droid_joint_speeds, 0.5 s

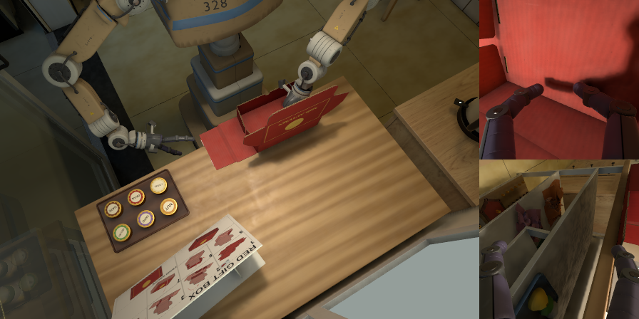R joints 11 69 -63 82 -6 42 33, 302 -335 731, 39 80 -47, 21 42 88, 126, tips 0 -76 145, 0 77 145. L joints 90 8 -108 81 -47 0 83, 439 -2 829, 12 -40 -91, -13 90 -41, 38, tips 0 26 146, 0 -28 146. Torso joints 474. Base. Camera 801 -361 1808, -31 16 -94, 48 88 -1

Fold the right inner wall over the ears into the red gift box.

[-0.04, -0.05, 0.03, 0.14, 0.04, -0.20, 0.04, 0.03, 0.000, 0.010, 0.000, 0.000, -0.011, -0.001, 0.00, 0.00, 0.00, 0.00, 0.00, 0.00, 0.00, 0.63, 0.000, 0.005, 0.002, 0.000, 0.000, 0.000, 0.000, 0.000, 0.000, 0.000]
